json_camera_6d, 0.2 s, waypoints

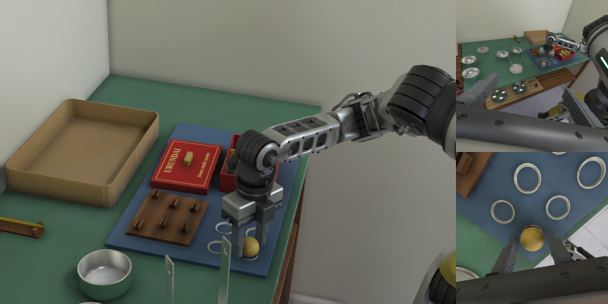R 40 175 1316, -5 85 52, 76 -31 57, 48. L 352 128 763, -67 -2 74, 72 -26 65, 110. Base. Camera 878, 5 -85 -53
{"right": {"position": [0.040, 0.175, 1.316], "rotation": [-0.648, -0.428, 0.631, 0.760, -0.308, 0.572], "gripper": 0.048}, "left": {"position": [0.352, 0.128, 0.763], "rotation": [-0.180, -0.965, -0.191, 0.717, -0.262, 0.646], "gripper": 0.110}, "base": [0.000, 0.000, 0.000]}

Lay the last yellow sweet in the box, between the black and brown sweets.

{"right": {"position": [0.040, 0.175, 1.316], "rotation": [-0.647, -0.428, 0.631, 0.761, -0.308, 0.571], "gripper": 0.035}, "left": {"position": [0.352, 0.128, 0.763], "rotation": [-0.180, -0.965, -0.191, 0.717, -0.262, 0.646], "gripper": 0.110}, "base": [0.000, 0.000, 0.000]}
